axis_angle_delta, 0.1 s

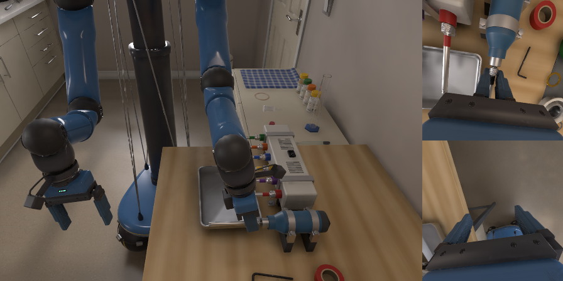R 652 -212 957, 22 13 -97, -21 -96 -18, 94. L 729 173 935, 11 25 -96, 98 -19 7, 17. Camera 1108 -27 1520, -76 19 -62, 23 97 1

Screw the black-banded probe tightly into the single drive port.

right position: 0.1 0.0 -0.1; rotation: 0.16 0.99 0.01 0.1
left position: 0.1 0.0 0.0; rotation: 0.08 1.00 0.00 3.2; gripper: 0.0
